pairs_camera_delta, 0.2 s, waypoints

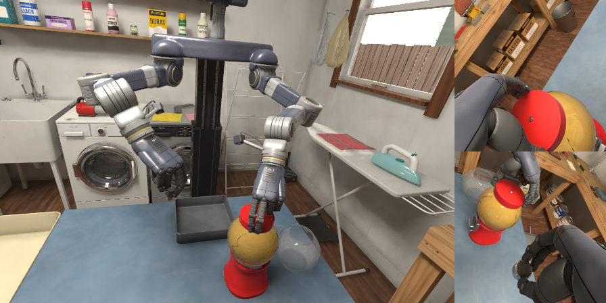R -144 92 556, -8 90 43, 92 24 -31, 18, tips 15 30 124, 24 67 125, 6 61 125, -10 43 56, -22 42 51. L 79 168 602, -9 90 43, 25 -40 88, 84, tips 15 3 125, 24 -97 125, 6 -97 125, -10 -41 58, -21 -40 52. Base. Camera 1468, 9 -90 -43

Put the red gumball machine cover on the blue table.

R: position x=+0 y=+0 z=+0 grip=-15 thumb thumb_x=+3 thumb_y=+17 thumb_z=-6 index index_x=-2 index_y=-12 index_z=-3 middle middle_x=+0 middle_y=-5 middle_z=-2 ring ring_x=+0 ring_y=+0 ring_z=+0 little little_x=+1 little_y=-1 little_z=+0 | L: position x=+2 y=-18 z=-6 grip=-15 thumb thumb_x=+1 thumb_y=-23 thumb_z=+1 index index_x=-1 index_y=+12 index_z=+1 middle middle_x=+0 middle_y=+12 middle_z=+0 ring ring_x=+0 ring_y=-1 ring_z=-2 little little_x=+0 little_y=+0 little_z=+0 | base forward=+0 left=+0 turn_left=+0.0
